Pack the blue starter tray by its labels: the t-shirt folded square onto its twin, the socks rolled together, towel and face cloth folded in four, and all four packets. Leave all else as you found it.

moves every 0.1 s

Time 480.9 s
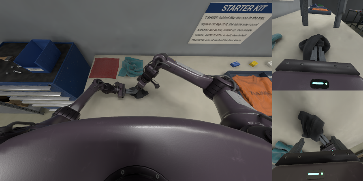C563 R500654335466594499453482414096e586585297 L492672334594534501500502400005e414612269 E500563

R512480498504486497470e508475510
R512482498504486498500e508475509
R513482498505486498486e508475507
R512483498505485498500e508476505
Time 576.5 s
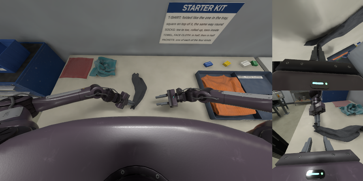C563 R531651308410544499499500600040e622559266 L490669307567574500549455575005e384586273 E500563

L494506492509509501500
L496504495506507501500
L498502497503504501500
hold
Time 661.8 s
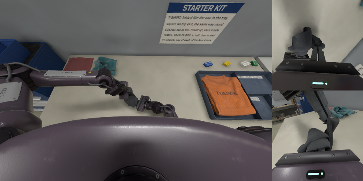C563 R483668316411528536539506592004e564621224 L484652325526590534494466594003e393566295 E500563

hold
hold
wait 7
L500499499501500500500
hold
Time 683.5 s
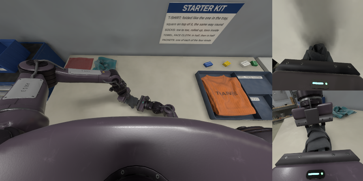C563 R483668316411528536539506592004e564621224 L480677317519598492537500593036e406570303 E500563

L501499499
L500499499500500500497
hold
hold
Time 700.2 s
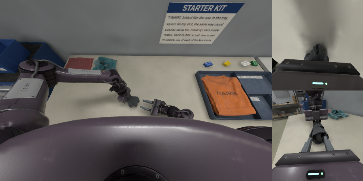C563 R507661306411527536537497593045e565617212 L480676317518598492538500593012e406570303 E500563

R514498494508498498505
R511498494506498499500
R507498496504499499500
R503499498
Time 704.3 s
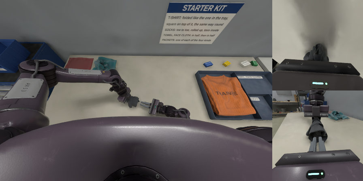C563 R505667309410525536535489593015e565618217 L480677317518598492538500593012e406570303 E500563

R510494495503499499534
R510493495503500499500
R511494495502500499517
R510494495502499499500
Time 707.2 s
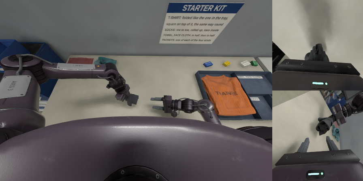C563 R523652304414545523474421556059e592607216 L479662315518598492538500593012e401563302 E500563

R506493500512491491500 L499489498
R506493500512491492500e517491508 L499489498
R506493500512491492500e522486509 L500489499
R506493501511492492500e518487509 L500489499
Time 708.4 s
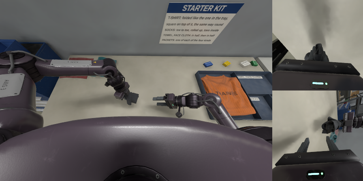C563 R528647305419556519448418522059e602601220 L479655315518598492538500593012e399560302 E500563

R501498500502498498500 L499498499501500500500
R504495500506493496500 L499496499502499500500
R507492501509489495500 L500494499502497500500
R508491502510488494500 L500493499503497499500
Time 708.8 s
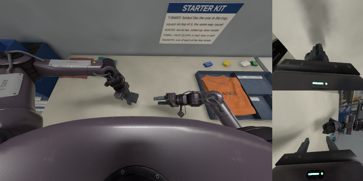C563 R530645306421558516442419510059e605599224 L479653315518598495536498593012e399560302 E500563

R508491502510488494500 L500493498503497499500
R508491501510488494500e518485516 L500493498503497500500
R507491501510488494500e520480517 L500493499503497500500
R507492501509488494500 L500493499502497500500
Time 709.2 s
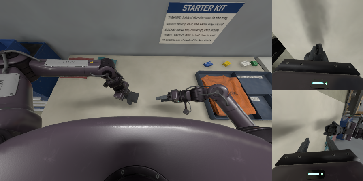C563 R534641307424564511435425487059e612592230 L479650314519598500532494595012e397559301 E500563

R507492501509488494500 L499494498502497499500
R507492501510488494500 L499494498503497499500
R507492501510488494500e514481513 L499493498503497500500
R507492501510488494500e515477514 L500493499503497500500e500494501
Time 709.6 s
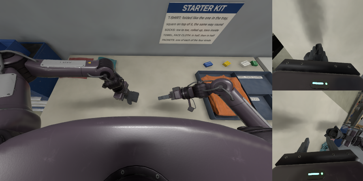C563 R537638308428569507434434464059e617586235 L479648314520598505527490596012e396558300 E500563

R507492501510488494500e510483512 L500494499503497500500
R506492501510488494500e506489510 L500494499503497500500
R506492501510488494500 L500493499502497499500
R506492501509488495500 L500493499502497499500
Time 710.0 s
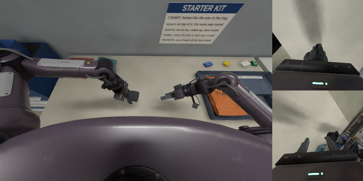C563 R540635309433574506437447443059e621580240 L479645314520598509523486596012e395556300 E500563

R506493500508487495500e507484514 L499493499502498499500
R506493501508487495500e508480514 L500493499502498499500
R506493501509487496500 L500494499501497499500
R506493501509486496500 L500494499501497499500
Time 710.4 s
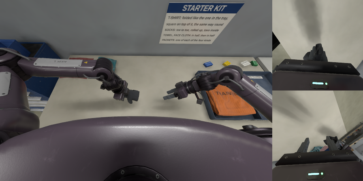C563 R543632310438578503447460425059e623573244 L480643314520597512519484597012e395555299 E500563

R505492501508486495500e502492513 L500493499501497499500
R505492500508486495500e503488513 L500493499501497499500
R505493500508486496500e502489511 L500494499501497500500
R505494500508486496500e501493509 L499494499502498500500
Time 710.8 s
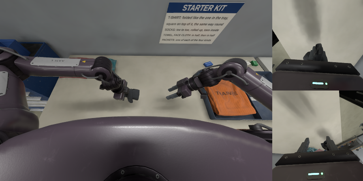C563 R546629311443582500462473411059e625567249 L480640314521597515514482597012e394554299 E500563

R506494501508487496500e500494509 L500493499502498499500
R506494501508487495500e500495509 L500493499501497499500
R505493501508486495500e500496509 L500494499501497499500
R504493501508486496500e499498509 L500494499501497499500
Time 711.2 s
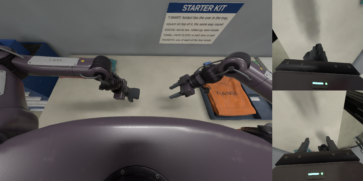C563 R548626312449586499481487403059e625563252 L480637314521596517511480597012e394553299 E500563

R504494501508486496500e499498508 L500493499501497499500
R504494501508486495500e500496507 L500493499502498499500
R504495500507489496500 L500495499502498499500
R502497500504494498500 L499497499
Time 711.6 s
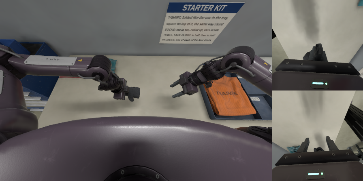C563 R550624313454589499500499400059e625561254 L481634314522596520507478597012e394552299 E500563

hold
hold
hold
hold
R499499498 L499500498
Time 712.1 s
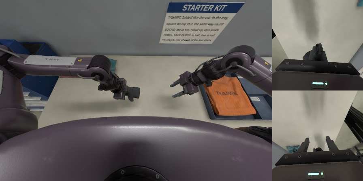C563 R551624313455589499502500400059e625561254 L481634314522595520506478597012e394552299 E500563

R498499497
hold
hold
hold
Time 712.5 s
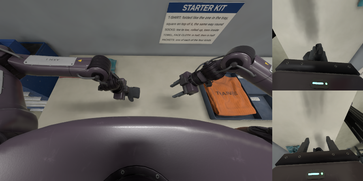C563 R550624313455589499502500400059e625561254 L481634314522595520506478597012e394552299 E500563

hold
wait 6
B500498500
B499493500
B499488500
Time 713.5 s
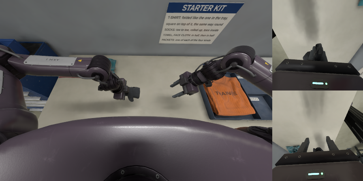C563 R551624313455589499502500400059e626561254 L481634314522595520506478597012e394552298 E500563

B499484500
B498481500
B497476500
B497472500
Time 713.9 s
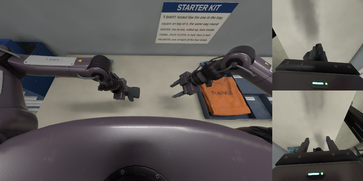C563 R551624313455589499502500400059e624561254 L481634314522595520506478597012e392552299 E500563

B497468500
R501500499 B497465499
B497461499
B496458500
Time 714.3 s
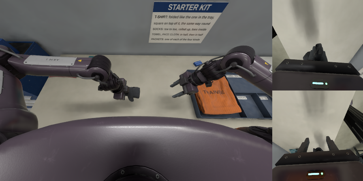C563 R551624313455589499502500400059e626561254 L481634314522595520506478597012e394552299 E500563

B495455500
L500499498 B495452500
B495448499
B495446500
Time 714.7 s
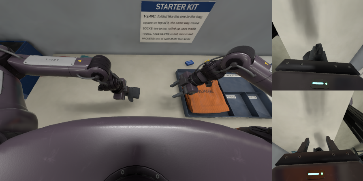C563 R551624313455589499502500400059e626561254 L481634314522595520506478597012e394552299 E500563

B495444500
B495442500
B494440499
B494438499
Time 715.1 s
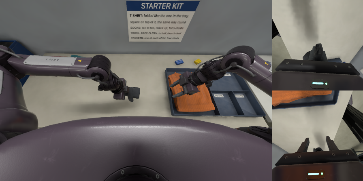C563 R550624313455589499502500400059e622561254 L481634314522595520506478597012e390552299 E500563

B494437500
B494437500
B494436499
B494435499
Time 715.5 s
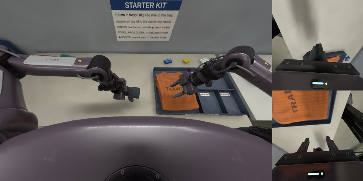C563 R550624313455589499502500400059e625561254 L480634314522595520506478597012e393552299 E500563

B494435500
B494436500
B494436500
B494437499
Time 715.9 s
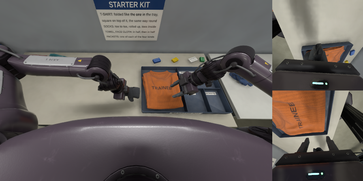C563 R550624313455589499502500400059e622561254 L480634314522595520506478597012e390552299 E500563

B494438499
B494440500
B494442500
B494444500
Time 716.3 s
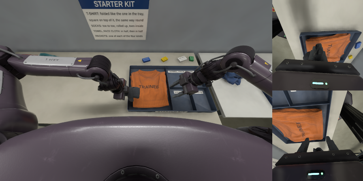C563 R550624313455589499502500400059e625561254 L480634314521596520506478597012e393552298 E500563

B495445499
B495448500
B495451500
B496454500
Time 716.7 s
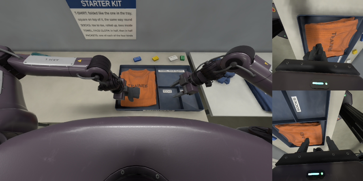C563 R550624313455589499502500400059e625561254 L480634314521596520506478597012e393552298 E500563

B496456499
B496460499
B496464500
B497468500
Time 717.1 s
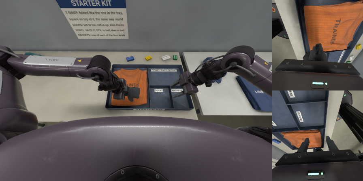C563 R550624313454589499502500400059e623561254 L480634314521596520506478597012e391552299 E500563

B498471500
B498475500
B498479500
B498484500
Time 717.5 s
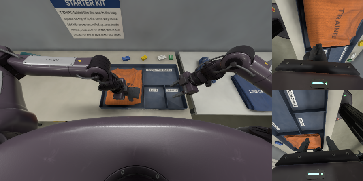C563 R550624313455589499502500400059e624561254 L480634314522596520506478597012e392552298 E500563

L499499498500500500500 B499488500
B499492500
L498500500
hold
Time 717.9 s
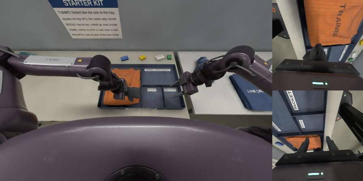C563 R550624313455589499502500400059e625561254 L480634314521596520507478597012e393552299 E500563

hold
hold
hold
hold
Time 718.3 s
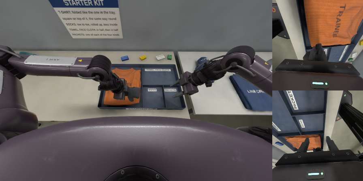C563 R550624313455589499502500400059e625561254 L481635314521596520507478597012e394552299 E500563

hold
hold
hold
hold
hold
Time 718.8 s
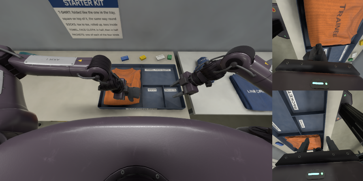C563 R550624313455589499502500400059e625561254 L481634314521596520507478597012e394552299 E500563

hold
R509500501 L508500502
R521502504 L519501506
R533504508 L530504511
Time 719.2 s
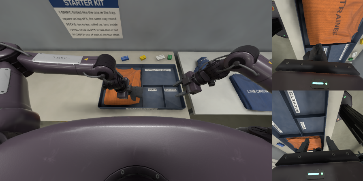C563 R557625315455589499502500400059e626559252 L486635316521596520507478597012e398553302 E500563

R540506510 L538506513
R539507509 L540508513
R534508509500500501500 L538510512501499500500
R529508508500500504500 L536514510503498500500e540508513
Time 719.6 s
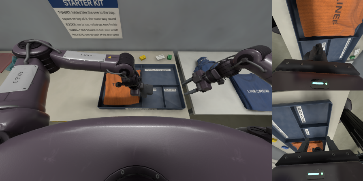C563 R573628319453588499502500400059e626555249 L503640322521596521506478597012e414556310 E500563

R524508508500499506500 L534518509505498500500e540509510
R522509507500499507500 L533523509505498500500e540513506
R518510507500500507500 L531526508505498500500
R512509505500500505500 L524523506504498500500
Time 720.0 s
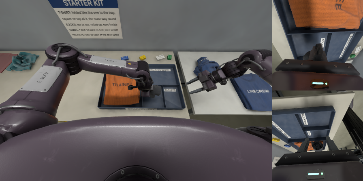C563 R582633323444583498503500400059e625558251 L518651326519594528503471596012e431562313 E500563

R507506503501499504500 L516517503503498500500
L507508500
R499499499500500500500 L501501499
hold
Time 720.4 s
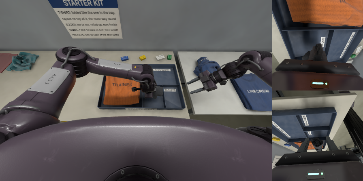C563 R583634324441581498504500400059e625561252 L521654327519594530502469595012e437565313 E500563

hold
hold
hold
hold
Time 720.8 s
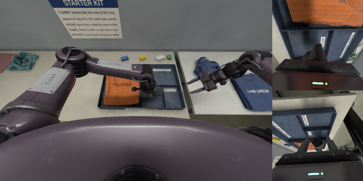C563 R583634324442581498503500400059e625561253 L521654327519594530502469595012e437565313 E500563

hold
hold
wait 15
L499504500502499500500
L499509501504499500500
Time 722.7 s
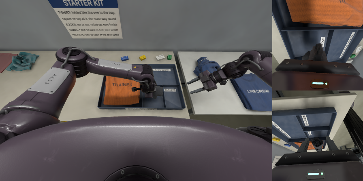C563 R583634324442581498503500400059e625561253 L521655327518593531501468595012e437565313 E500563

L500514501506499501500
L500518501507498501500
L500519501508498501500
L500520501507498501500e513509497
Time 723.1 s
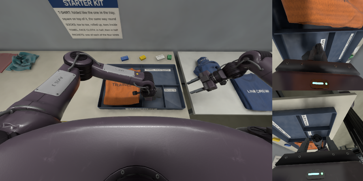C563 R583634324442581498503500400059e625561253 L521662328516590540500459591012e441569311 E500563

L500520501505499500500e511508497
L499520501e506508497
L498516500500500500500
L498510500
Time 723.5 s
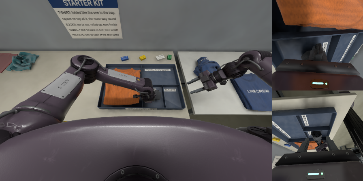C563 R583634324442581498503500400059e625561253 L521670329515588544499455590012e444573310 E500563

L499505499
L500501499
hold
hold
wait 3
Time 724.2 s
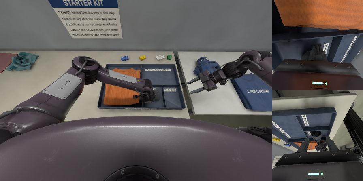C563 R583634324442581498503500400059e625561253 L521672329515589544499456590012e444573310 E500563

L498499499
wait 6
L499499499500500500517
hold
hold
hold
hold
hold
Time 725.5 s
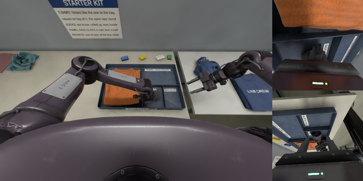C563 R583634324442581498503500400059e625561253 L521672329515589544499456590012e444573310 E500563

hold
hold
hold
hold
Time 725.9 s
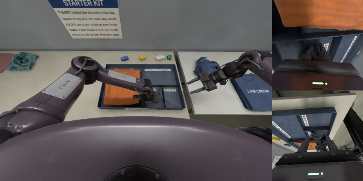C563 R583634324442581498503500400059e625561253 L521672329515589544499456590029e444573310 E500563

L499498499500500500513
L498496498
L498496497
hold
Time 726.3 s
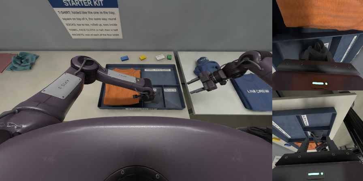C563 R583634324442581498503500400059e625561253 L521671329515589544499456590042e443573310 E500563

L498499499
hold
L499499499
hold
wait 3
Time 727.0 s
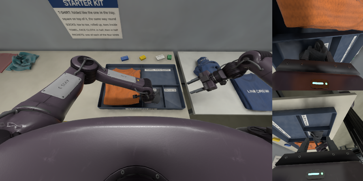C563 R583634324442581498503500400059e625561253 L521671329515589544499456590042e443573310 E500563

L496492496
L493484492500500500508
L489475490
L485468488498500499500e483485505
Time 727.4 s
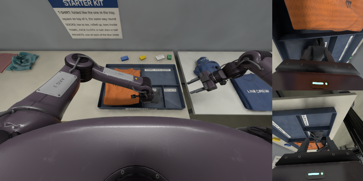C563 R583634324442581498503500400059e625561253 L517663325515589543499456590042e440571311 E500563

L483465488495501498500e478480505
L482465489492501499500
L481467490491501499500
L480469492491501498500
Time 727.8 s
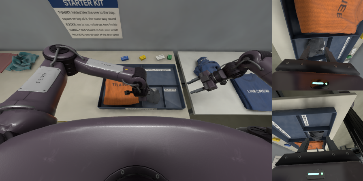C563 R583634324442581498503500400059e625561253 L510648321518593532500467594050e429562312 E500563

L477471494492500498500
L474473496492499498500
L471475496492499498500
L469476496492499497500
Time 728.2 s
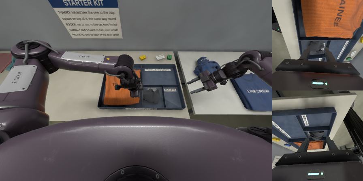C563 R584634324442581498503500400059e625561253 L498637319521595521498479598050e414556309 E500563

L467479497492499497500e461487484
L466481497493499498500
L471485498494499499500
L479490498495499499500
